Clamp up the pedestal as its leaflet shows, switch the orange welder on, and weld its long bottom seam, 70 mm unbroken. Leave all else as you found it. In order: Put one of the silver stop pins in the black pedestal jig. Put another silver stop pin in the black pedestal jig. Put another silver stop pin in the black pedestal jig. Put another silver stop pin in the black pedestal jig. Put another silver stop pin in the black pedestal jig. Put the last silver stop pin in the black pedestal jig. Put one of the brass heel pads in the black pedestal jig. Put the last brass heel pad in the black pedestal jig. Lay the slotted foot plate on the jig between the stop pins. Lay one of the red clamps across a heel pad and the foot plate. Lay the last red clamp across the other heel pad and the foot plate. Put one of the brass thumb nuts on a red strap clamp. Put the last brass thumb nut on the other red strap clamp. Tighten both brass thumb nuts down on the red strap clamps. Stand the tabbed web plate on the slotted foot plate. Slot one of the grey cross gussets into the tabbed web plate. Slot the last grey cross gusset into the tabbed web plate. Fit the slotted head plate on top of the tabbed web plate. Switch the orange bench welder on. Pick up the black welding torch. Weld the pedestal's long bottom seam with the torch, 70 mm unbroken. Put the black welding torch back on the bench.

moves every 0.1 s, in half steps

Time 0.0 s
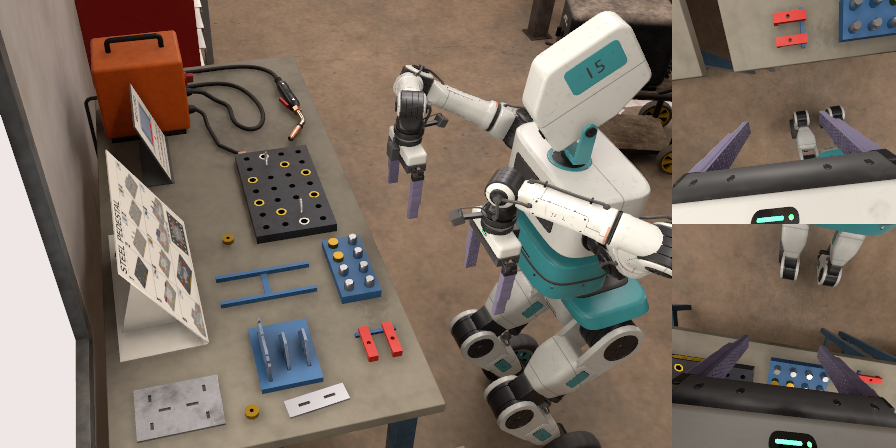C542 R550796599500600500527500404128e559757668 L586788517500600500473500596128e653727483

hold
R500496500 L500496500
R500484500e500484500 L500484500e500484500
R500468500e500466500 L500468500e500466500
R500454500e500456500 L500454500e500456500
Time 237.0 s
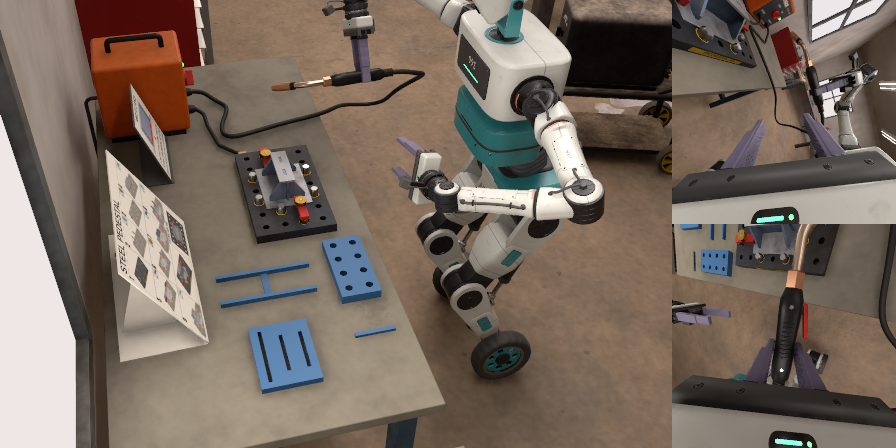C542 R530780708514588454472548583036e551742804 L550795645464520591511404525072e644764561

R512496484485504492500 L493500511510492497500e507530505
R513496480483504492500 L493500511512490496500e507526505
R516498471477504491500 L490502514516488496500e511536507
R519500465468504488500 L485500520520484495500e512554512
R523498460462506485500 L483502523523480495500e516558516
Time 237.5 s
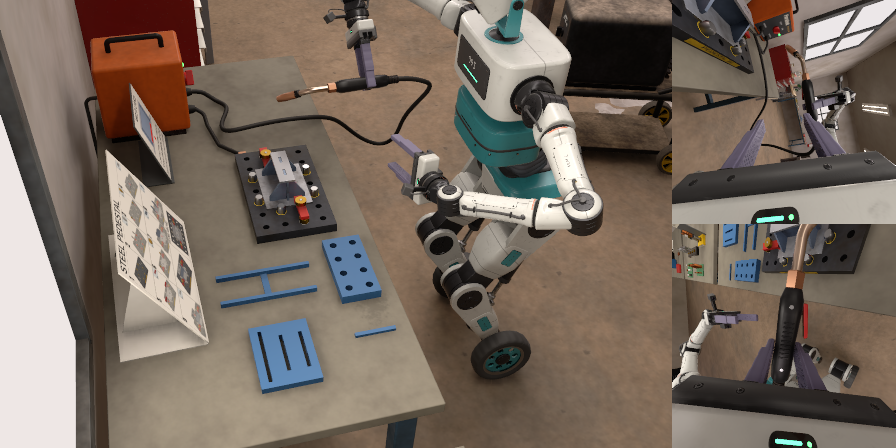C542 R534781700519572433478569569036e554749809 L547795649454509588504401512072e647774563

R524498458457506484500 L483502523527478494500e517560520
R524500456455504482500 L486500516522484495500e512548516
R522500456455504482500 Le505524509
R520500457455504482500
R518500459453506482500
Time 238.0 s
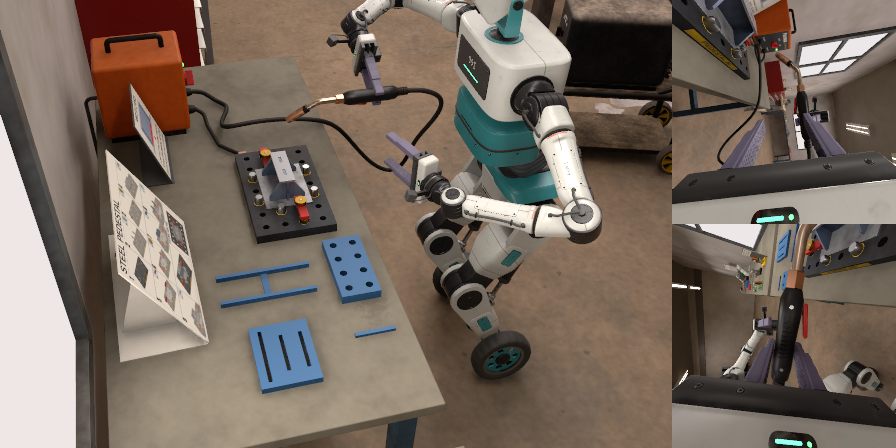C542 R539782688525534409490594533036e559761815 L544795652446500584500400500072e649784567

R520510457459506484500
R521520451472504488500
R523528446479500491500
R521532447481500493500
R519536449481502493500
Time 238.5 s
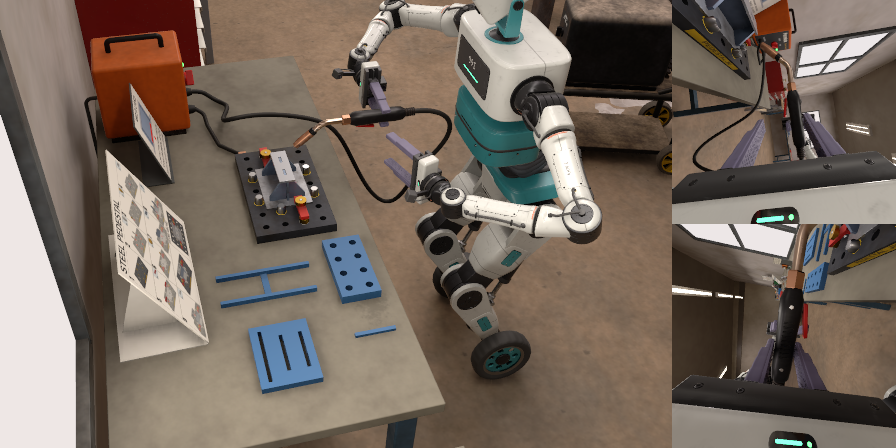C542 R544789674525509404497600509036e557776809 L544795652446500584500400500072e649784566

R517536449480502491500
R515526462485500492500
R508510483
hold
hold
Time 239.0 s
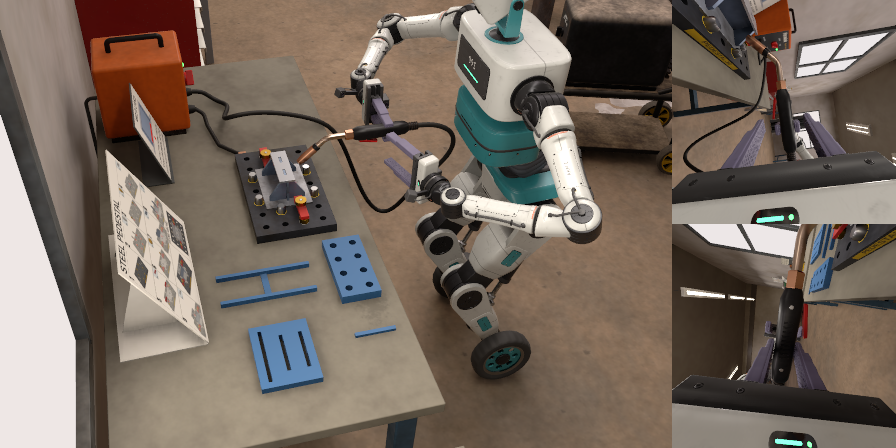C542 R546795668525501403499600501036e556787803 L544795652446500584500400500072e649784566

hold
hold
hold
hold
hold
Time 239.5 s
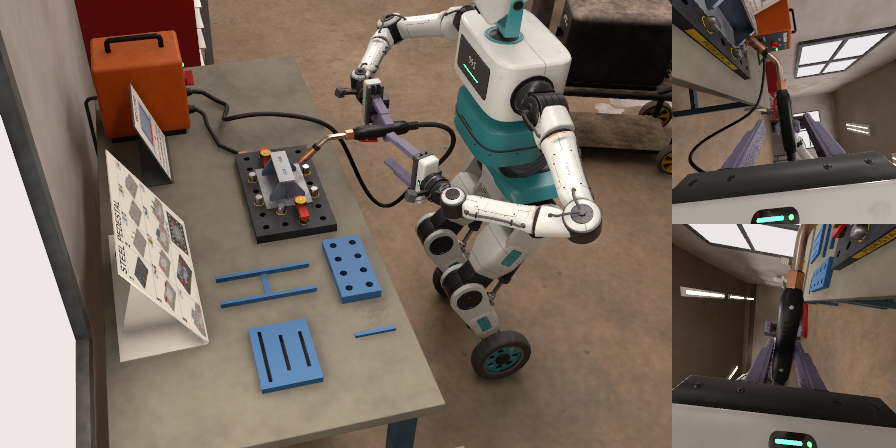C542 R546795668526501403499600501036e556787803 L544795652446500584500400500072e649784566

R490506497 L495504505
R479516497 L485508510
R475518497 L472514518e476542514
R479514497495502497500 L461520526e465556521
R485510496 L450522535e452564529
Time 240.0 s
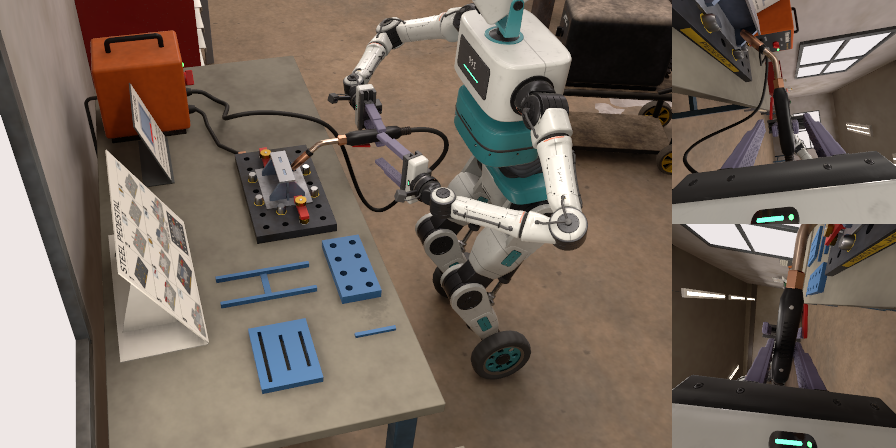C542 R540799668526500403500600500036e555790801 L537799657446500584500400500072e644792570

R490508497 L445522540e446560532
R490506497 L453518539e451542525
R490506497 L466512531e460522516
R490506497 L471510526e465514513
R492506497 L472510528
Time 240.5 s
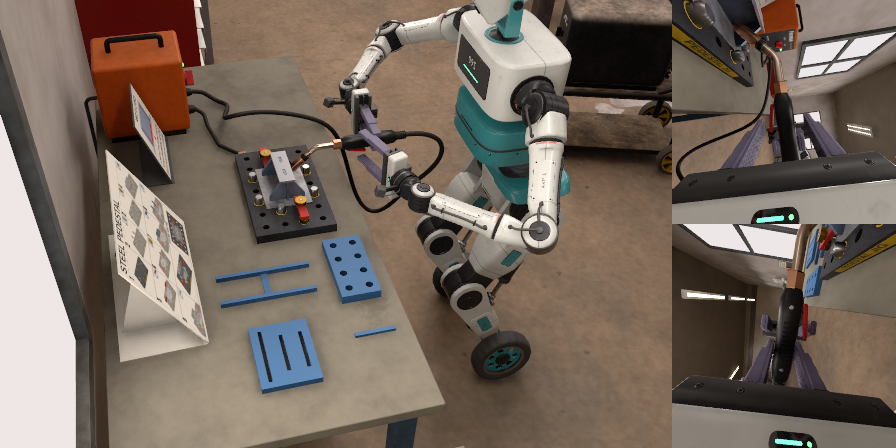C542 R537802667525500403500600500036e555791799 L526803667447500584500400500072e631803577

R492504497 L470510529
R492504497 L473508526
L484506514
R498498498
hold
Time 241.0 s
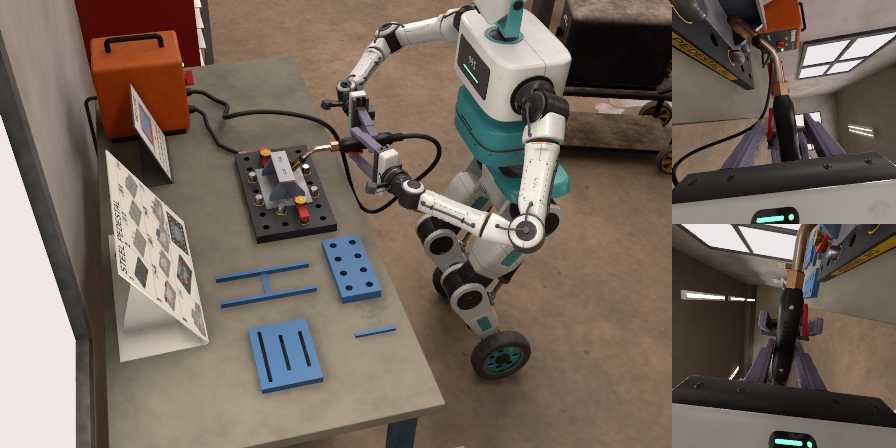C542 R536804667525500403500600500036e554792798 L521805671446500584500400500072e624806580

hold
L500500500500500498460
L500500500500500500460
L502498500500500500460
L502498502500500500461
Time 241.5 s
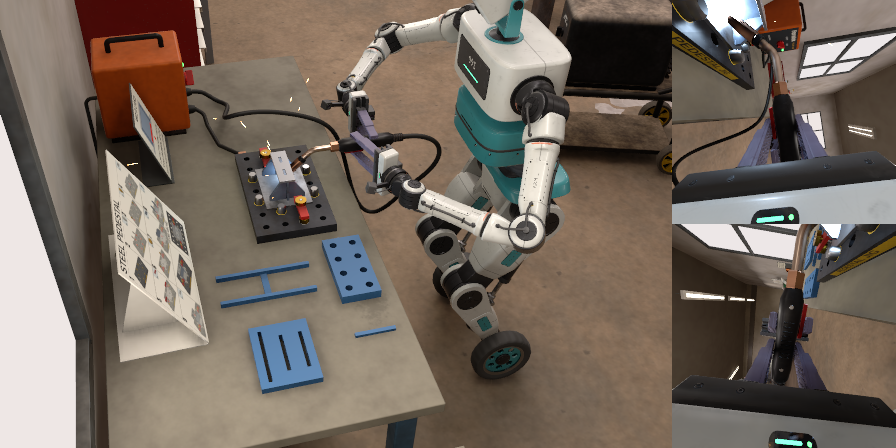C542 R536804667525500403500600500036e554792798 L522805671446500584500400500042e624806580

R502496500498502498500 L500500500
hold
hold
R502494498 L500500498
R501494496 L499500496
